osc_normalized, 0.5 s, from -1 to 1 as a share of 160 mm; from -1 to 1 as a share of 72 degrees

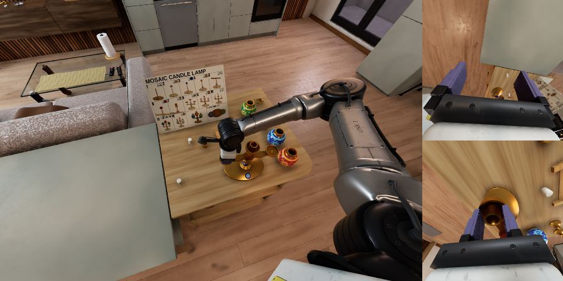R 397 -295 160, 0 0 -100, 74 -68 0, 38. L 420 310 445, 0 0 -100, 93 -36 0, 94. Base. Camera 212 -46 756, 40 -36 -84, -66 -75 0

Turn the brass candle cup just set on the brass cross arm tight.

[0.000, 0.000, 0.000, 0.000, 0.000, 0.003, 1.00, 0.000, 0.000, 0.000, 0.000, 0.000, 0.000, -1.00, 0.000, 0.000, 0.000]
